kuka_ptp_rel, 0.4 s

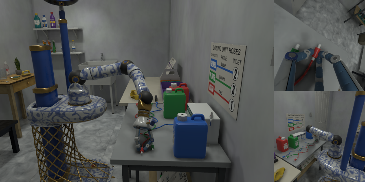R joints -7 76 -65 87 47 37 122, 487 -413 18, -11 -57 -81, -99 0 13, 8, tips 0 -25 146, 5 2 147, -6 3 147. Torso joints 473. Base. Camera 531 -1224 529, -6 96 -27, 100 6 -2

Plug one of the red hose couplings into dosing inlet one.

GRIP(49.5)
SET_thumb({thumb_x 0.0, thumb_y 16.7, thumb_z -13.8})
SET_index({index_x -14.3, index_y -8.3, index_z -28.9})
SET_middle({middle_x 15.1, middle_y -8.9, middle_z -27.8})
